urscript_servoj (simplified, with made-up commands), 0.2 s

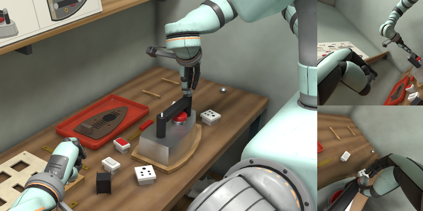R joints 125 70 -110 122 -133 121 -71, 460 -271 147, 0 0 -100, 18 -98 0, 28, tips 13 19 104, 20 60 105, 6 60 105. L joints 33 79 -35 125 14 24 47, 451 132 166, 33 -78 -53, -20 48 -85, 0, tips 18 -37 67, 15 -39 104, 5 -37 62. Torso joints 173. Base. Camera -43 596 650, 50 -72 -49, -82 -58 3
right: servoj([2.1822, 1.2266, -1.9232, 2.1335, -2.3275, 2.1134, -1.2395])
right: rq_move(165)
right: set_thumb([0.013, 0.019, 0.104])
right: set_index([0.020, 0.060, 0.105])
right: set_middle([0.006, 0.060, 0.105])
left: servoj([0.5762, 1.3829, -0.6141, 2.1820, 0.2404, 0.4156, 0.8135])
left: rq_move(255)
left: set_thumb([0.018, -0.037, 0.067])
left: set_index([0.015, -0.039, 0.104])
left: set_middle([0.005, -0.037, 0.062])
set_torso([0.173])
set_base([0.000, 0.000, 0.0000])

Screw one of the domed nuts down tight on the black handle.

right: servoj([2.2078, 1.3577, -1.9519, 2.2958, -2.4475, 1.8848, -1.4702])
right: rq_move(164)
left: servoj([0.5772, 1.3830, -0.6146, 2.1826, 0.2408, 0.4135, 0.8144])
left: set_index([0.015, -0.039, 0.105])
left: set_middle([0.005, -0.036, 0.062])
